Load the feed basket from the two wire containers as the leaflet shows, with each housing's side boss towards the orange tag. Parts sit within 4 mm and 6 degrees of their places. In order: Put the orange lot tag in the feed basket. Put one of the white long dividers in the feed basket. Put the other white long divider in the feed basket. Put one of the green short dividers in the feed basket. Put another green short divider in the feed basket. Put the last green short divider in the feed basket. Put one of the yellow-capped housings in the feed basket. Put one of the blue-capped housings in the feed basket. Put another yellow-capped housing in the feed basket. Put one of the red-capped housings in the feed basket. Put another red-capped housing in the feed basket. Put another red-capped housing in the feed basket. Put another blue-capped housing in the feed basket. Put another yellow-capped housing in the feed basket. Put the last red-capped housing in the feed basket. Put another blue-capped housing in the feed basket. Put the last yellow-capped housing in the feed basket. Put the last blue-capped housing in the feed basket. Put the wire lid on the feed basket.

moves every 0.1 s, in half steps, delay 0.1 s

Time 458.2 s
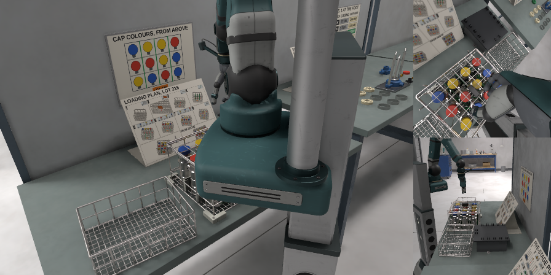C528 R509591486454580462562560551030t515529624i522574599m505575604e524466428

hold
hold
hold
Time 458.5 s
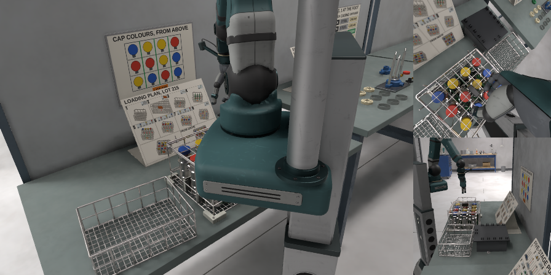C528 R509591486454580462562560551030t515529624i522574599m505575604e524466428

done
